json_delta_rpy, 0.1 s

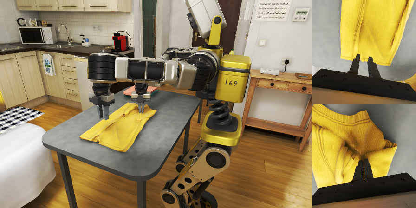R 414 -83 22, 0 0 -100, -94 -35 0, 5. L 467 206 112, 0 0 -100, -100 3 0, 23. Base. Camera -72 853 545, 35 -84 -41, -92 -39 2

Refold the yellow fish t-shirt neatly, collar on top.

{"right": {"position": {"x": -2.0, "y": -0.1, "z": 6.6}, "rotation": {"roll": 0.0, "pitch": -0.1, "yaw": -0.7}}}
